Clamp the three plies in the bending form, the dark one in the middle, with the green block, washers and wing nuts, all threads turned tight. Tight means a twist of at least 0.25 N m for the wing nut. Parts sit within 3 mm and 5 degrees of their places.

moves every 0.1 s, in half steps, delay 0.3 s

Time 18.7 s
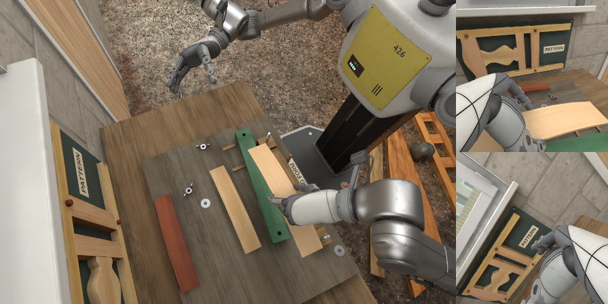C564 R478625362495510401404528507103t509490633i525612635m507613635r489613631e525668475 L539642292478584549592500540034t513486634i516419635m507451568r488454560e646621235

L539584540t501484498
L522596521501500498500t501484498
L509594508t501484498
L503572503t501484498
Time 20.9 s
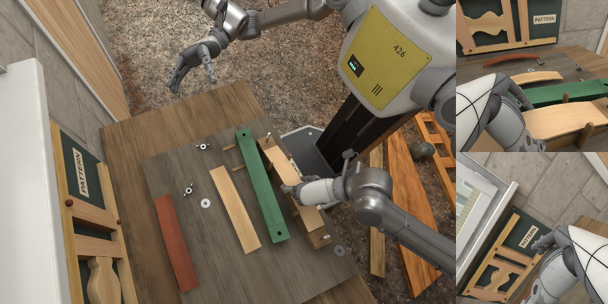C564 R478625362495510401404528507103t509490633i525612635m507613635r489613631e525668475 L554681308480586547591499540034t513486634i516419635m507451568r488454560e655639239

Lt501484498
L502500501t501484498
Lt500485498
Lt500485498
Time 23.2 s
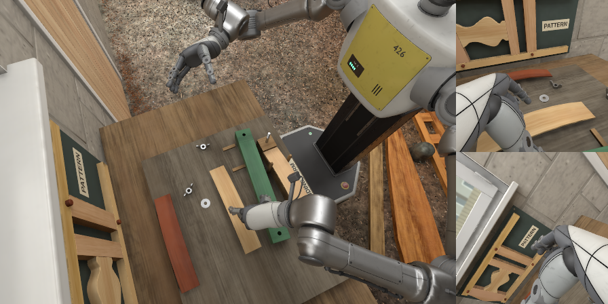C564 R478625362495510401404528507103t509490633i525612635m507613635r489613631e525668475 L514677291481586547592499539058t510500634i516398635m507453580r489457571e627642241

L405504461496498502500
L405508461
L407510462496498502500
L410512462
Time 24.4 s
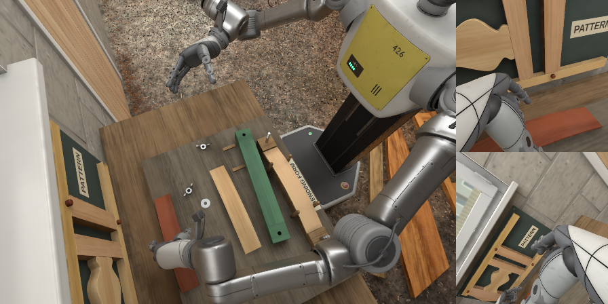C564 R478625363495510401404528507103t509490633i525612635m507613635r489613631e525668475 L461682268482588543592499539058t510500634i516398635m507453580r489457571e580641262

hold
hold
L503496500
hold
hold
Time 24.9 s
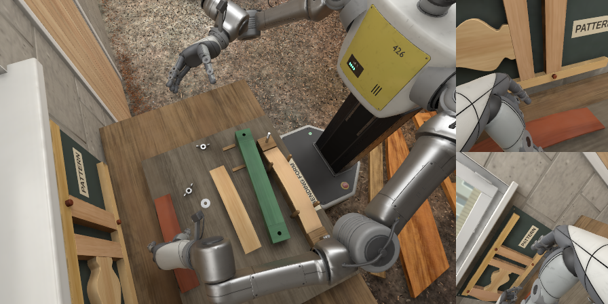C564 R478625363495510401404528507103t509490633i525612635m507613635r489613631e525668475 L461682268481589543592500540058t510500634i516398635m507453580r489457571e580641262

L503498500
hold
L503500503t500499500i500502500
L503510503t501495500i500505500
L502520501t501492500i500508500
L503532500t502490500i500510500
L504540501498502499500t502489500i500510500
L503536503t502489500i500511500
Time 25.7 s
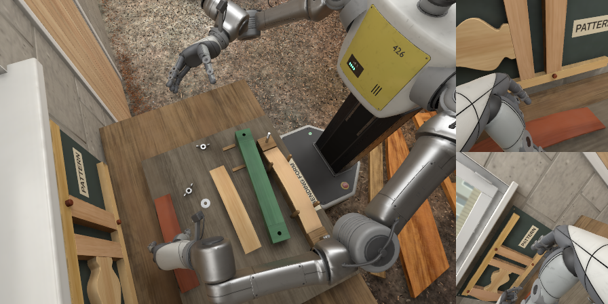C564 R478625363495510401404528507103t509490633i525612635m507613635r489613631e525668475 L461683268481589543592500540055t511498634i516401635m507453580r489457571e580642263

L502524501t502490500i500511500
L503510500t501491500i500505500
L504502501t499500500
Lt500494499i501508499m500500497r500499498
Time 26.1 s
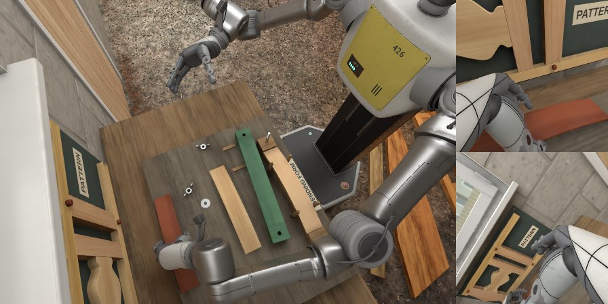C564 R478625363495510401404528507103t509490633i525612635m507613635r489613631e525668475 L461691268483589542592500539036t513485634i516413636m507453580r489457571e579645265

Lt500489499i501514498r500500497
Lt500487499i501514498m500500496r500500497
Lt501485498i502516498m500500497r500500497
Lt501485498i502516498m500500497r500500497
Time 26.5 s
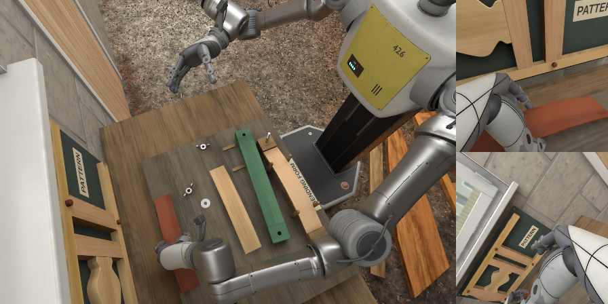C564 R478625363495510401404528507103t509490633i525612635m507613635r489613631e525668475 L461692268482589542592500539034t513484634i516416636m507453580r489457571e579646265

Lt501486498m500500497r500500497
Lt501486498m500500497r500500497
Ri499500500m500493500r500499500 Lt501486498m500500497r500499497
Ri496500500m499472494r499479500 Lt501486498m500500497r500499497
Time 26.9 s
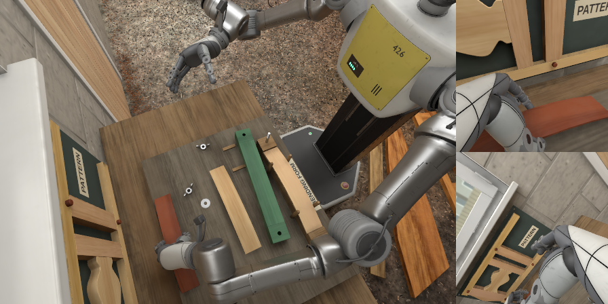C564 R478625363495510401404528507103t509490633i525612635m507613635r489613631e525668475 L461692268482589542592500539032t513483634i517416636m507453575r489456567e579646265

Ri493500500m499446474r499445485 Lt501486498m500500497r500499497
Ri493500499m500445451r500437458 Lt501486498m500499497r500499498
Rm501467458r501457444 Lt501486498
Ri498502499m501490477r502485458 Lt501486498m500499498r500498499
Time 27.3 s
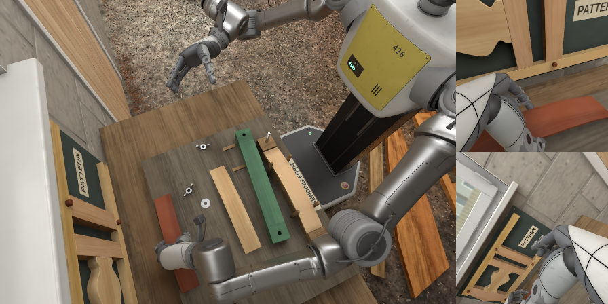C564 R478625363495510401404528507100t509490633i523612635m506602634r488607632e525668475 L461692268482589542592500539032t513483634i517417636m507453571r489456563e580646265

Rm501498492 Lt501486498m500499499
Rm500499494r501500494 Lt501486498
Rt501504501i499500500r500500498 L503496503t501486498
Rt501507501i500496500 L505482504t501486498
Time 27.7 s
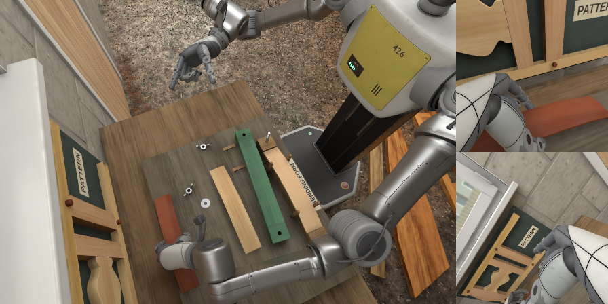C564 R478625363495510401404528507071t509490633i517608636m506548586r489543577e525668475 L461692268482589542592500539033t513483634i517417636m507452568r489454561e580646265

L512464505t501485498
Rt501504500i500496500 L535450514t501485498e530494470
Rt501503500i500496500 L562446525t501485498e557498453
Rt501503500i500497500 L583444532t501485498e567494446
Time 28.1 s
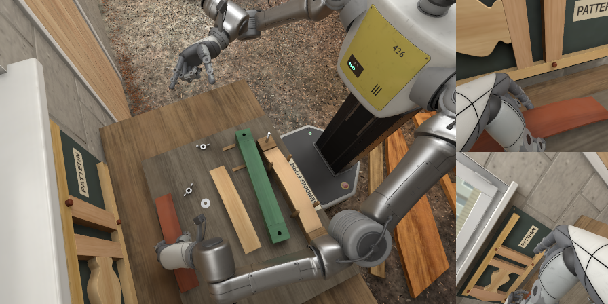C564 R478625363495510401404528507067t509494634i516608636m507547581r489543572e525668475 L461691268482589542592500539033t513484634i517417636m507451568r489453560e580645265

R504500498500498500500t500506501i500493501m500500499r500500499 L590444535t501485498
R506508489504496501500t500499500i499500500 L592448536t501485498
R509518476509494502500t500502500i500497500 L592454539t501485498
R516532459513488506500t500508500i501492500m500500498r500500498 L594460541t501485498
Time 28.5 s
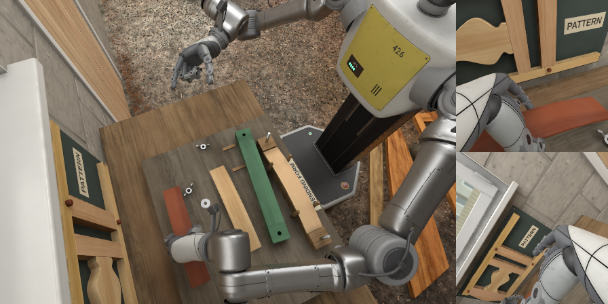C564 R478625363495510401404528507058t510499634i516602636m506547581r489543572e525668475 L472680273482589541592501539033t513484634i517417636m507451568r489453560e592643255

R523544444518484507500t500516501i501484501m500500496r500500497 L596468540t501485498
R526550433522482508500t500497500i500504500m500500501r500500501 L601476541
R528554428524480509500t499492499i500511499 L602486540
R528556428525480510500 L602494543e568494481
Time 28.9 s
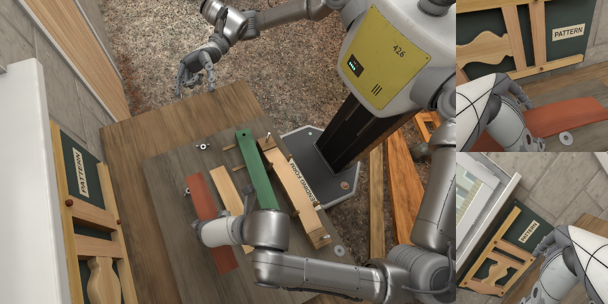C564 R481629357501516401403526503052t511503634i516597636m507547579r489543570e524667473 L492671281481589541592501539033t513484634i517417636m507451568r489453560e608639245

R530556429525480510500i500504499e479494447 L602498543e564496485
R531556427524480512500e480496442 L602502543
R530556426524480512500e480494439 L601502544
R530556426524482512500 L601504544
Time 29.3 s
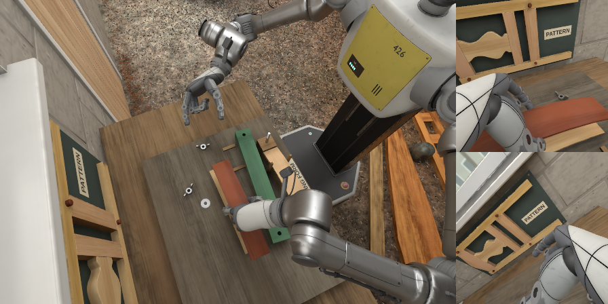C564 R487642342513533406402519493056t511502634i517601636m506547580r489543571e519665465 L513668290481589541592501539033t513484634i517417636m507451568r489453560e623636239

R530558426523482513500 L599506543
R528558428523482513500 L595508542
R530556429523482513500 L586506537
R531556427521484515500 L565504528
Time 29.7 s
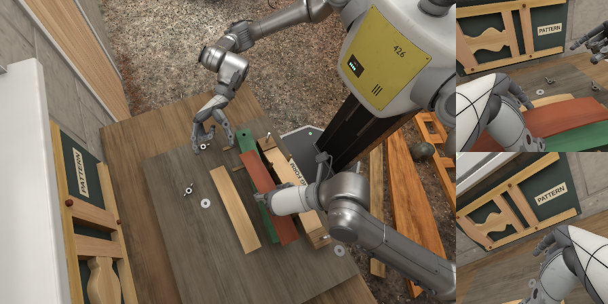C564 R494656325523550417403513481057t510501634i517601635m506547580r489543571e515664452 L535669299481589542592501539033t513484634i517417636m507451568r489453560e638633237

R531556427520484516500e499496422 L543502520
R527552432519486515500 L521500512
R525544441517488514500
R520532457511490512500 L500498503
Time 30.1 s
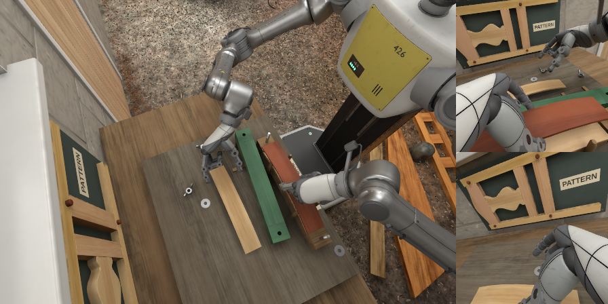C564 R501670309527566430405507469057t510501634i517601635m506547580r489543571e513661437 L553670307482589542592501539033t513484634i517417636m507451568r489453560e650628236

R514520473506494508500
R506508489
R503500500
hold
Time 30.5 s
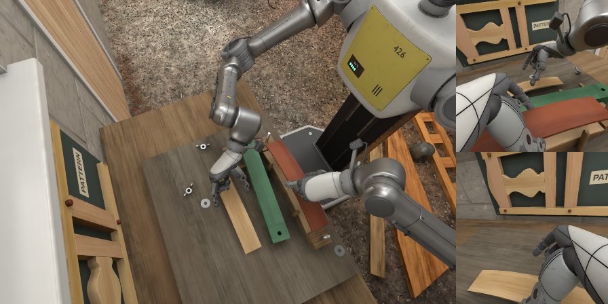C564 R506681296526576441408501460057t510501634i517601635m506547580r489543571e513660423 L555671308482589542592500539033t513484634i517417636m507451568r489453560e651628236

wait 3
R502496504
L501498506
R502496504
L500498503
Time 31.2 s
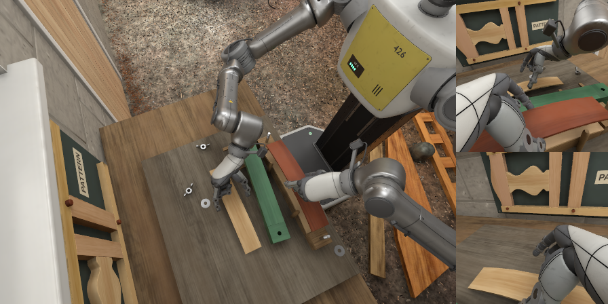C564 R507682295525578442408500460057t510501634i517601635m506547580r489543571e514660421 L555671308482589542592500539033t513484634i517417636m507451568r489453560e651628236

hold
hold
R500510503t501503500i500496500 L502508501497498497500
R500522503t501506500i500492500 L502520501493496496500
R500534503t502509500i500490500 L500530503
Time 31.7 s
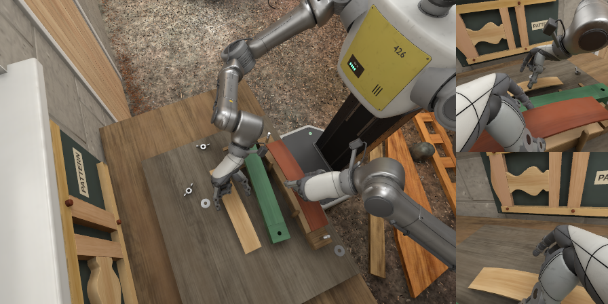C564 R507682295525578442408500460057t510501634i517601635m506547580r489543571e513660421 L555671308482589542592500539033t513484634i517417636m507451568r489453560e651628236

R502540501t502510500i500489500 L500536503
R502534501t502511500i500489500 L500532503
R500524503t502511500i500489500e511514499 L502522501
R500510503t502510500i500495500e507510498 L501512506
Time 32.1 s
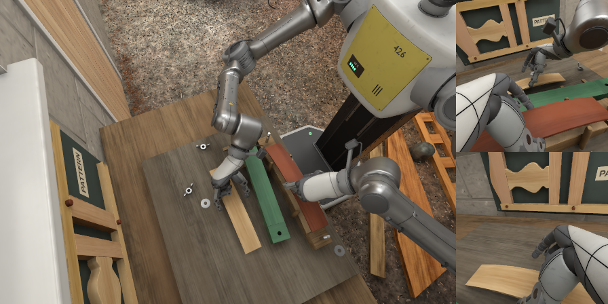C564 R507686295526578442408500460047t511506634i517594635m506547580r489543571e515662422 L555675308483590539592500540033t513484634i517417636m507451568r489453560e649631237

Rt500499500i500498500e503504497 L499506507
Rt500504499i501492499m500500498r500500498 L501506506502500501500
Rt500510499i501486498m500500496r500500497 L500508503504500501500
Rt500513499i501486498r500500497 L503508500504500501500
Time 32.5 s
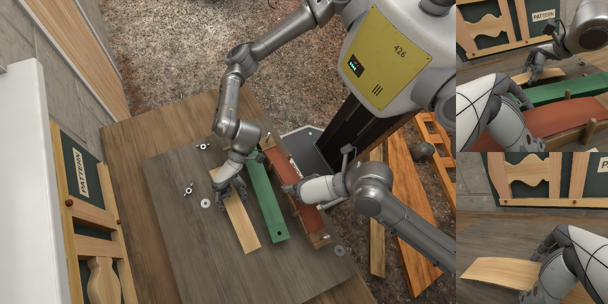C564 R507692295526578442409500460033t513516634i516584635m506547580r489543571e516664422 L555681308483590539592500540033t513484634i517417636m507451568r489453560e650635237

Rt501515498i501485498m500500497r500500497 L503508500
Rt501515498m500500497r500500497 L502504501502500501500
Rt501515498m500500497r500500497
Rt500514498m500500497r500500497
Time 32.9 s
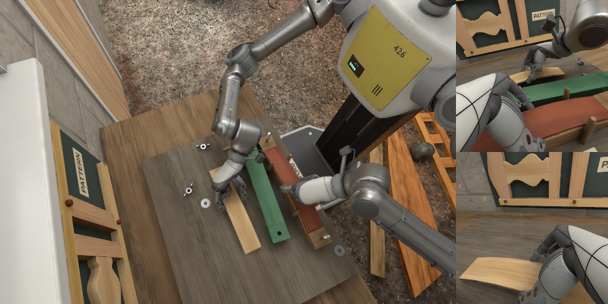C564 R507692295525578442408500460033t513515634i517583635m507547577r489543569e516665422 L555683308483589541592499540033t513484634i517417636m507451568r489453560e651636238

Rt500514498m500500497r500501497
Rt500514498m500500497r500501497 Lt502489499i500511498
Rt500515498m500500497r500501497 Lt501496500i500504500
Rt500515498m500501497r500501498 L500498503t500501500i500499500
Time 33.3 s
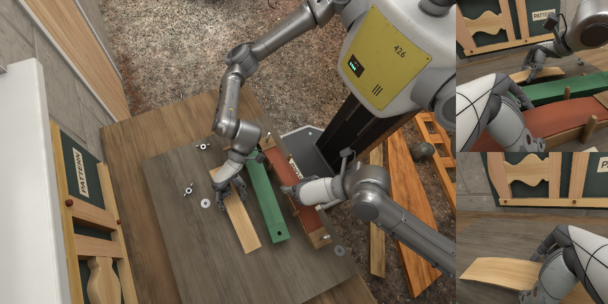C564 R507692295525578442408500460032t513516634i517583635m507547573r489544564e516665422 L555683308482589542592499540033t513484634i517417636m507451568r489453560e652636238

Rt500515498
Rt500515498r500502499 L502494501t500501500i500499500
Rt500515498m500501499 L502480501i500499500
R502496501t500515498 L498464499t499503500i500497500
R502484501t500515498 L486442483503498503500t499506500i500493500m500501504r500501503
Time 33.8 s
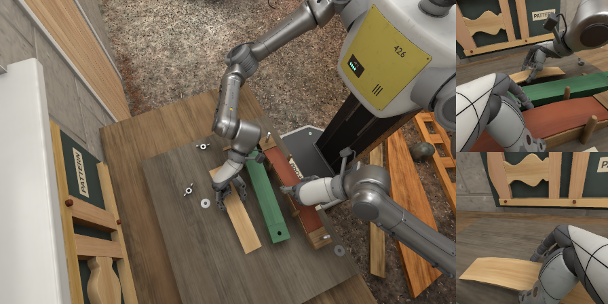C564 R507692295525578442408500460033t513516634i517582635m507548568r489545561e517665422 L555683308482589542592499540036t513486634i517416636m507451568r489453560e652636238

R502466501t500515498 L472426464507494504500t499508500i500490500m500501506r500503506
R500442503t500515498 L462422448512492505500m500500506r500503507
R505422504t500515498 L455430438515492507500t500502500m500500507r500502507
R521416509t500515498e484468492 L449440427518492510500m500500506
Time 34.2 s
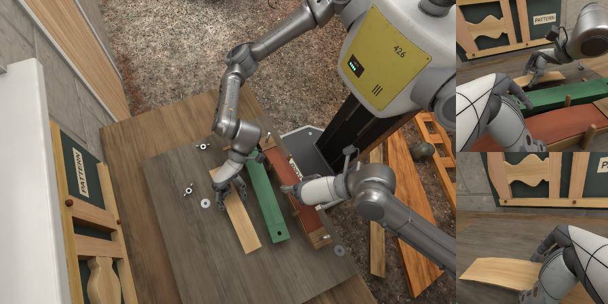C564 R507691295525578442408500460033t513516634i517583635m507549568r489547560e516664422 L554676306481588543591500541041t512489634i517412636m507452569r489453561e652631237

R543424514t500515498e489478494 L444454420518490510500m500501505r500500503
R569448520t500515498e497492495 L439468416517488511500
R588470525t500515498e504506495 L438480418518488512500r500500501
R595488529t500515498e509516495 L441488421518490512500
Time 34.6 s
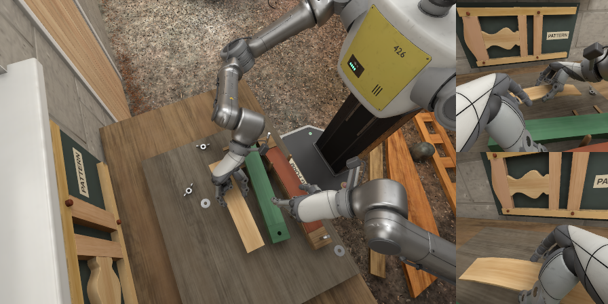C564 R508676296525578442408500460033t513516634i517583635m507549568r489547560e513658421 L544661293475583551589499546049t511494634i517405636m507452578r489457570e655621236

R597496530500500500500t500515498e514520493 L447490426517490511500
R600500530t500515498e516520487 L460494444511492509500
R597500530501500498500t500515498e518520481 L474496466506494505500
R591500528501500498500t500515498e519520477 L487498487503496503500
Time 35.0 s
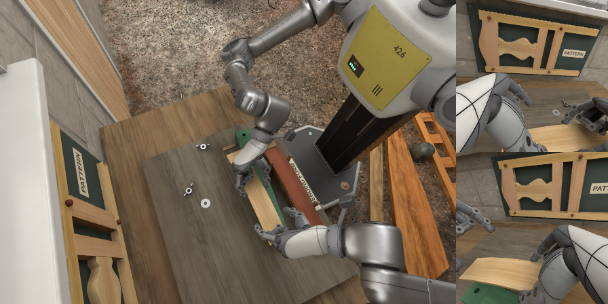C564 R525669301525577442408500460033t513516634i517583635m507549568r489547560e513658420 L530655274465573559585499552049t511494634i517404636m507453580r489457571e654625236

R581500525t500515498
R562500520t500515498
R538498513t500515498
R519500508t500515498
